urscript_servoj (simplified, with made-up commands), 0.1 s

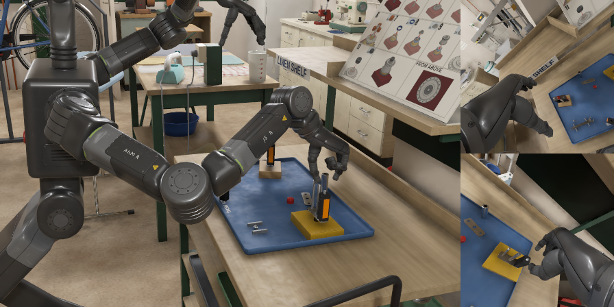R joints 68 49 -40 88 55 -83 23, 596 -340 163, 2 1 -100, 100 2 2, 19, tips 15 23 124, 15 71 125, 6 44 74, -10 40 66, -21 40 59. L joints 115 15 -59 80 69 -113 57, 498 47 425, 0 0 -100, -100 0 0, 96, tips 15 12 123, 21 -106 124, 4 -106 125, -13 -107 122, -28 -104 102. Torso joints 264. Base. Camera 82 -1329 638, 25 90 -36, 96 -27 1
right: servoj([1.1915, 0.8566, -0.6972, 1.5422, 0.9567, -1.4550, 0.3985])
right: rq_move(205)
right: set_thumb([0.015, 0.023, 0.124])
right: set_index([0.015, 0.071, 0.125])
right: set_middle([0.006, 0.044, 0.074])
right: set_ring([-0.010, 0.040, 0.066])
right: set_little([-0.021, 0.040, 0.059])
left: servoj([2.0149, 0.2547, -1.0290, 1.3939, 1.2081, -1.9727, 0.9938])
left: rq_move(0)
left: set_thumb([0.015, 0.012, 0.123])
left: set_index([0.021, -0.106, 0.124])
left: set_middle([0.004, -0.106, 0.125])
left: set_ring([-0.013, -0.107, 0.122])
left: set_little([-0.028, -0.104, 0.102])
set_torso([0.264])
set_base([0.000, 0.000, 0.0000])

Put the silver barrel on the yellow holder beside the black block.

right: servoj([1.1907, 0.8566, -0.6975, 1.5423, 0.9561, -1.4542, 0.3988])
right: rq_move(202)
right: set_thumb([0.015, 0.021, 0.124])
right: set_index([0.015, 0.073, 0.126])
right: set_middle([0.006, 0.044, 0.076])
right: set_little([-0.022, 0.039, 0.059])
set_base([0.000, 0.000, 0.0002])
